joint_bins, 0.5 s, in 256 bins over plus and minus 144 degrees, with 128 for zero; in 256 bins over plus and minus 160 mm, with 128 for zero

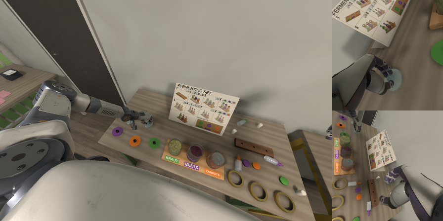R joints 62 94 -54 100 119 -71 -46, 440 -460 427, 0 0 -100, 64 77 0, 44, tips 15 17 124, 24 76 125, 6 77 125, -10 40 66, -21 39 60. L joints 67 57 -124 85 78 7 -6, 496 314 32, 12 -2 -99, -73 68 -10, 14, tips 15 -31 124, 24 -60 125, 6 -60 125, -10 -40 63, -21 -39 57. Torso joints 914. Base. Head 20 52. Camera 120 26 768, 57 21 -79, 35 -94 0

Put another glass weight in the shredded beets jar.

128 128 128 128 128 128 128 118 128 128 128 128 128 128 128 128 128 128 128 128 128 128 128 121 133 143 133 125 119 124 0 128 128 128 128 128 128 128 128 128 128 128 125 128 128 125 128 128 128 128 128 128
